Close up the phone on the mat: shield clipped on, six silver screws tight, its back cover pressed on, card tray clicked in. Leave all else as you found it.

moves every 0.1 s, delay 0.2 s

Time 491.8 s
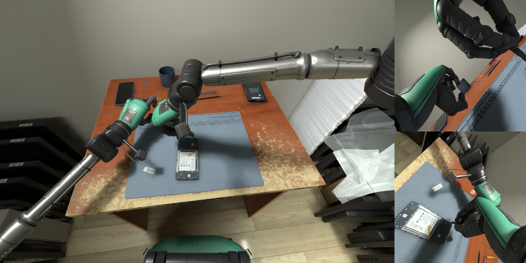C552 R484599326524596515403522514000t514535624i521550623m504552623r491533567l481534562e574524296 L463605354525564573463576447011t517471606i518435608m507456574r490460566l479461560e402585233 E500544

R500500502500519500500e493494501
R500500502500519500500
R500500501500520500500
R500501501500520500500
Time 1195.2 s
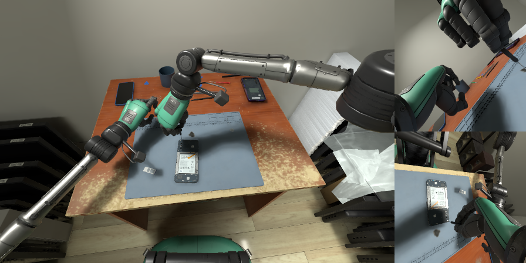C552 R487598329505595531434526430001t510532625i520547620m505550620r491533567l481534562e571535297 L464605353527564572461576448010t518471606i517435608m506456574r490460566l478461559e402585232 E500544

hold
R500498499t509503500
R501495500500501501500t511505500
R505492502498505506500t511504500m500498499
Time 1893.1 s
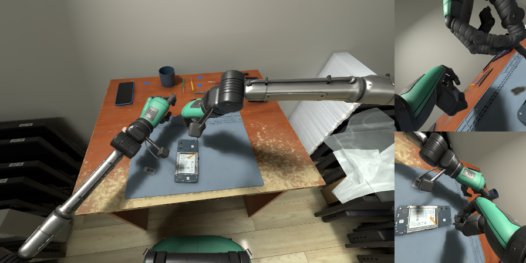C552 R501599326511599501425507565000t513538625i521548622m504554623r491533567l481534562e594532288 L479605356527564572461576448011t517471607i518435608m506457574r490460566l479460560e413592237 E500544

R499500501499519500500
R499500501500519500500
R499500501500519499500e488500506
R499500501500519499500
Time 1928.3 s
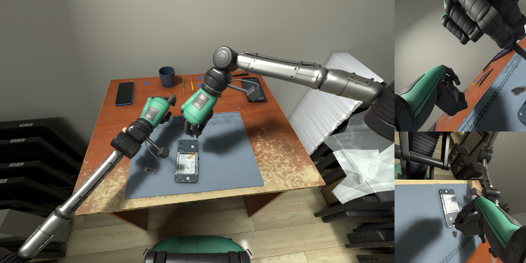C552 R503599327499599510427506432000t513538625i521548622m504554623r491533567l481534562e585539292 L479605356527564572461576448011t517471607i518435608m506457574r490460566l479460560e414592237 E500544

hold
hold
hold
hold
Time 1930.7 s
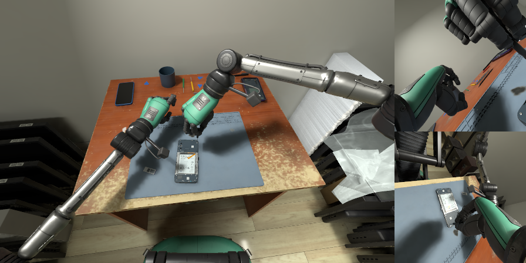C552 R503599326500599510418506443000t513538625i521548622m504554623r491533567l481534562e588539291 L479605356527564572461576448011t517471607i518435608m506457574r490460566l479460560e414592237 E500544

R499501499500516500500
R499501499500516500500
R499501500500515500500
R499501500500513500500
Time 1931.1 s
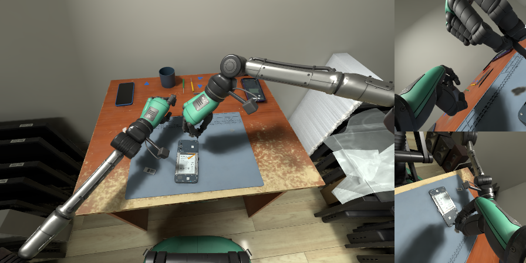C552 R503600326503599510407507465000t513538625i521548622m504554623r491533567l481534562e591537289 L479605357527564572461576448011t517471607i518435608m506457574r490460566l479460560e414592237 E500544

R499501500500510500500
R500501499500506500500
hold
hold
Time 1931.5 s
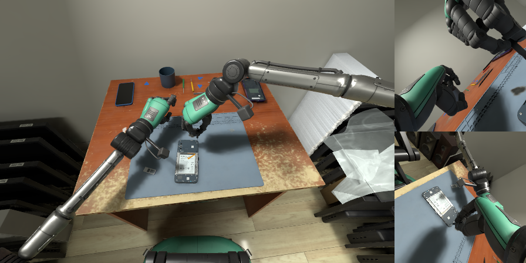C552 R502600326504599509403507476000t513538625i521548622m504554623r491533567l481534562e593537288 L479605357527564572461576448011t517471607i518435608m506457574r490460566l479460560e414592237 E500544

hold
R500501500499504500500
R499501500499509500500
R499501500500514500500e504493499
R499501500500517500500
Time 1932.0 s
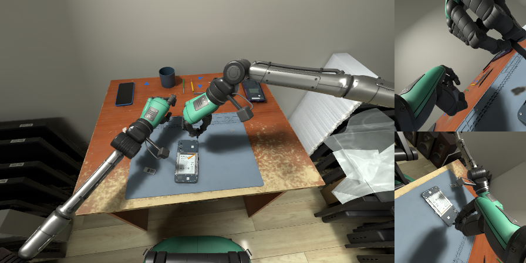C552 R502600326505600509402506480000t513538625i521548622m504554623r491533567l481534562e594536288 L479605357527564572461576448011t517471607i518435608m506457574r490460566l479460560e414592237 E500544

R499501500500518500500
R499501500500518500500
R499501500500519500500
R499501500499519500500
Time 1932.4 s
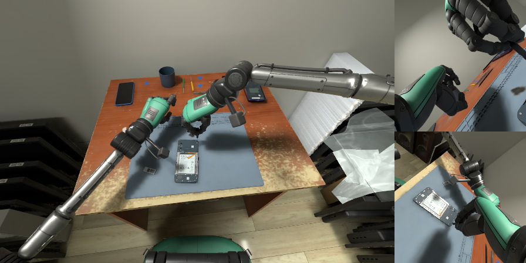C552 R502599326506600508400506502000t513538625i521548622m504554623r491533567l481534562e596533287 L479605357527564572461576448011t517471607i518435608m506457574r490460566l479460560e414592237 E500544

R499501500499519499500
R499501500500519499500e499493501
R498501500500519500500
R499501500500518500500
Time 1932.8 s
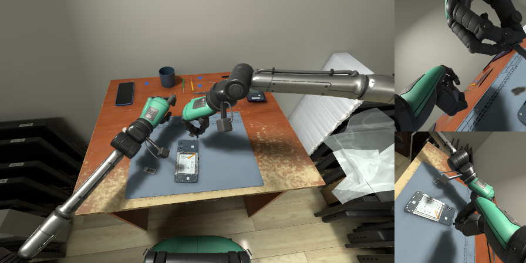C552 R502599326509600505404507528000t513538625i521548622m504554623r491533567l481534562e596531287 L479605357527564572461576448011t517471607i518435608m506457574r490460566l479460560e414592237 E500544

R499501500500516500500
R499501500500512500500
R500501500500507500500
R500501500
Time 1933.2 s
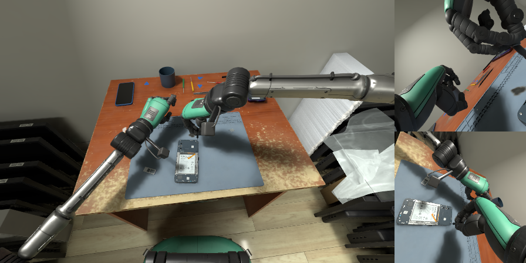C552 R501599326509600503413507549000t513538625i521548622m504554623r491533567l481534562e596531287 L479605357527564572461576448011t517471607i518435608m506457574r490460566l479460560e414592237 E500544

hold
hold
R500501500499504499500
R500501500499509499500
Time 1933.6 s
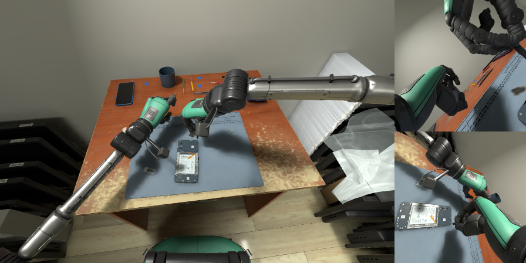C552 R501599326509600503415507553000t513538625i521548622m504554623r491533567l481534562e596531287 L479605357527564572461576448011t517471607i518435608m506457574r490460566l479460560e414592237 E500544

R499501501500514500500
R499501501500517500500e495500503
R499501501500519500500
R499501501500519500500
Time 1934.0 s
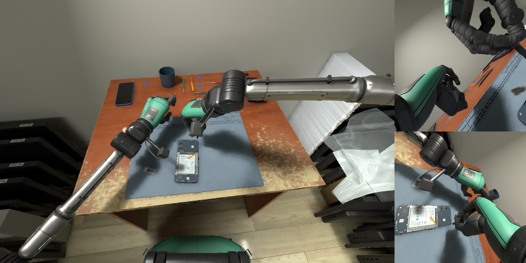C552 R501600327510599501425507566000t513538625i521548622m504554623r491533567l481534562e594531288 L479605357527564572461576448011t517471607i518435608m506457574r490460566l479460560e414592237 E500544

R499501500500519500500
R500501501499519499500
R500501501499519499500
R499501501500519499500
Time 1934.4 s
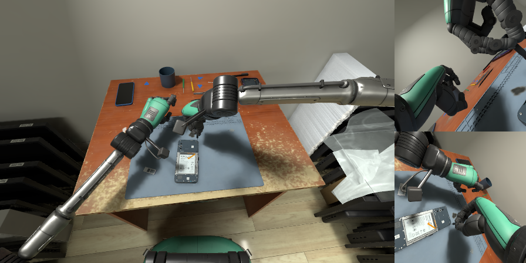C552 R501600327510600498443507582000t513538625i521548622m504554623r491533567l481534562e591533290 L479605357527564572461576448011t517471607i518435608m506457574r490460566l479460560e414592237 E500544

R500501501500519500500e488501506
R500501501500518500500
R500501501500516499500
R500501500500512499500
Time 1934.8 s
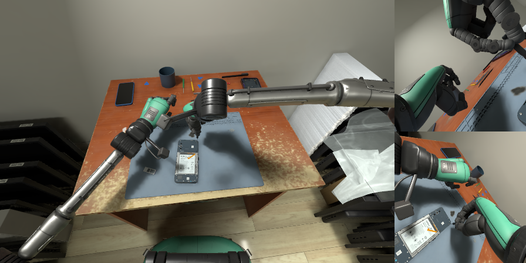C552 R501600327509599495466508594000t513538625i521548622m504554623r491533567l481534562e587533292 L479605357527564572461576448011t517471607i518435608m506457574r490460566l479460560e414592237 E500544

R500501500499507500500
hold
R500501500500501500500
hold
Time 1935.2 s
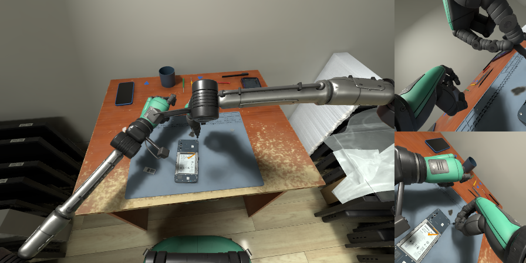C552 R501599327509599493479508597000t513538625i521548622m504554623r491533567l481534562e585534292 L479605356527564572461576448011t517471607i518435608m506457574r490460566l479460560e414592237 E500544

hold
R500501500500504500500
R500501500499509500500
R500501501499514499500
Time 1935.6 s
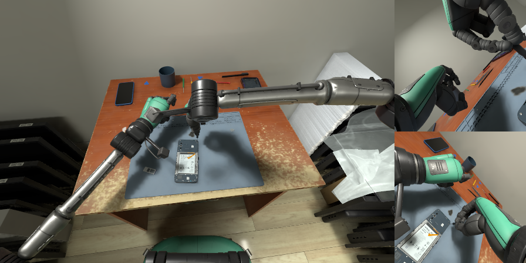C552 R500599327509599494480508598000t513538625i521548622m504554623r491533567l481534562e584534293 L479605356527564572461576448011t517471607i518435608m506457574r490460566l479460560e413592237 E500544

R500501501499517499500
R500501500500518500500
R501501500500519500500e486502504
R501501501500519500500
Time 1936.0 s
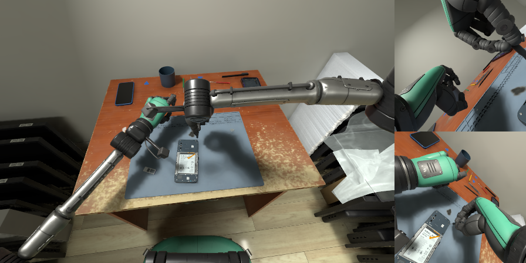C552 R500599328508599492499509600000t513538625i521548622m504554623r491533567l481534562e580535294 L479605356527564572461576448011t517471607i518435608m506457574r490460566l479460560e413592237 E500544

R500501501499519499500
R500502501499519499500
R500502501499519499500
R501501501500519500500
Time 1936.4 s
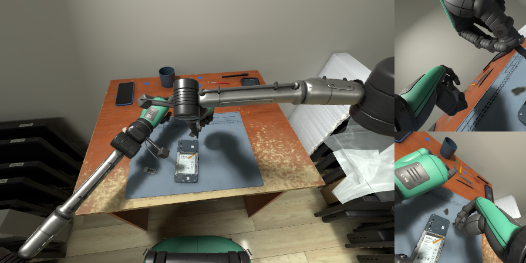C552 R500599328505599490525509596000t513538625i521548622m504554623r491533567l481534562e574537296 L479605357527564572461576448011t517471607i518435608m506457574r490460566l479460560e414592237 E500544

R501501500500518500500
R501502500500516500500
R501502500499512499500e490501502
R500501500499507499500
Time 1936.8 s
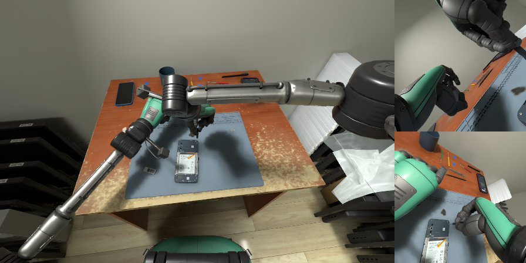C552 R501599329502599489551508586000t513538625i521548622m504554623r491533567l481534562e570539296 L479605357527564572461576448011t517471607i518435608m506457574r490460566l479460560e414592237 E500544

hold
R500501500500501500500
hold
hold
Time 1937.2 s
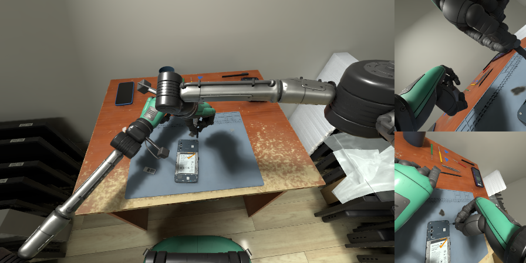C552 R501599329502599488556509583000t513538625i521548622m504554623r491533567l481534562e568538297 L479605356527564572461576448011t517471607i518435608m506457574r490460566l479460560e414592237 E500544

R500502500500504500500
R500502500500508500500
R500501500499513500500e491498501
R501501500499516500500e489492502
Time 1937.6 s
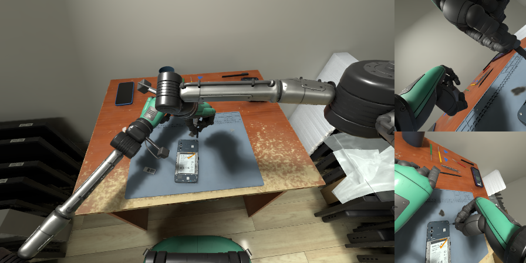C552 R501599329502599489559508580000t513538625i521548622m504554623r491533567l481534562e567539297 L479604356527564572461576448011t517471607i518435608m506457574r490460566l479460560e413592237 E500544

R501501501499518500500e488489503
R501502500500518500500e487490503
R501501500500518499500e489490502
R501501500500518499500e488490502
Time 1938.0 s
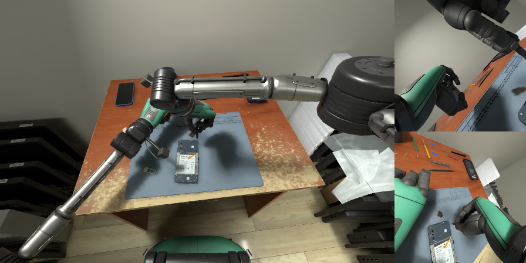C552 R501600330499599488577509563000t513538625i521548622m504554622r491533567l481534562e563536298 L479605357527564572461576448011t517471607i518435608m506457574r490460566l479460560e414592237 E500544

R501501500499518500500
R501501500499517500500e490496501
R501501500499515500500e491493500
R501501500500512500500
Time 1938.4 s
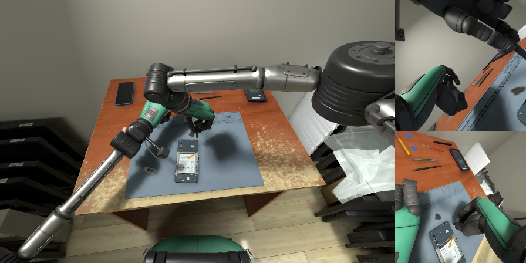C552 R501599330496599488589509545000t513538625i521548622m504554623r491533567l481534562e559533298 L479605356527564572461576448011t517471607i518435608m506457574r490460566l479460560e413592237 E500544

R501501500500507500500
hold
hold
hold
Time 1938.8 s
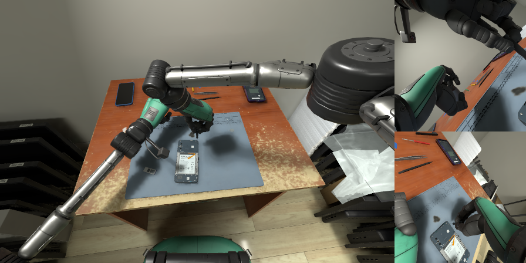C552 R502600330495599489594508532000t513538625i521548622m504554623r491533567l481534562e557532298 L479605357527564572461576448011t517471607i518435608m506457574r490460566l479460560e414592237 E500544

R500500499500501500500
R500499499499501501500
R499498500499498501500
R499498500500491500500
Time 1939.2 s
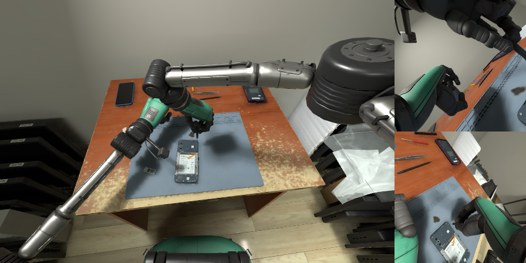C552 R502599330495599489595509531000t513538625i521548622m504554623r491533567l481534562e557532298 L479605357527564572461576448011t517471607i518435608m506457574r490460566l479460560e414592237 E500544

R499498500501481500500
R498498499501469500500e513488500
R497498499500457501500
R497499498500447501500e528483498
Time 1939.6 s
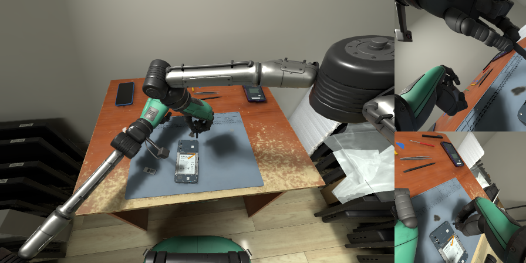C552 R501599330496599488588509547000t513538625i521548622m504554623r491533567l481534562e560530298 L479605356527564572461576448011t517471607i518435608m506457574r490460566l479460560e414592237 E500544

R498500497501442501500
R498499495501441501500e537485493
R499499495501441501500e540487489
R500499495501441501500e540490487
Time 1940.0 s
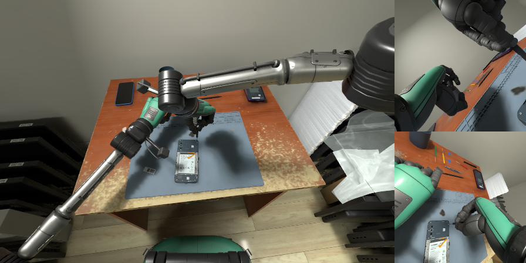C552 R501599328506599489523509597000t513538625i521548622m504554623r491533567l481534562e573523297 L479605357527564572461576448011t517471607i518435608m506457574r490460566l479460560e413592237 E500544

R501499496501441501500e540494485
R501500496501442501500e535495485
R501499498501446501500e525491487
R502500497500452501500
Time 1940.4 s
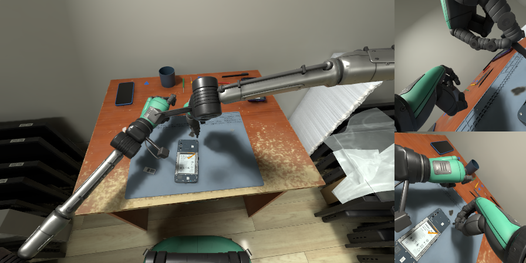C552 R501599327511599497445509583000t513538625i521548622m504554623r491533567l481534562e588520291 L479605357527564572461576448011t517471607i518435608m506457574r490460566l479460560e413592237 E500544

R503500498500456501500e509492494
R503499500500460501500
R502499501500462501500
R502499500500460501500e506535500
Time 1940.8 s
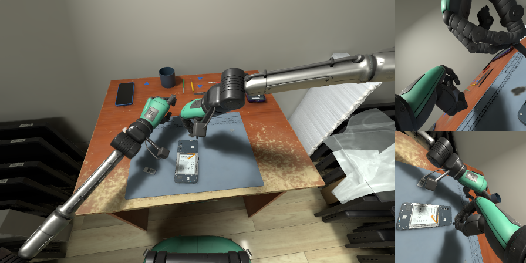C552 R501599326511599504409508540000t513538625i521548622m504554623r491533567l481534562e592517289 L479605357527564572461576448011t517471607i518435608m506457574r490460566l479460560e414592237 E500544

R503500500500455501500e502549501
R505501500500450500500
R504500501500446500500
R503500501501442501500
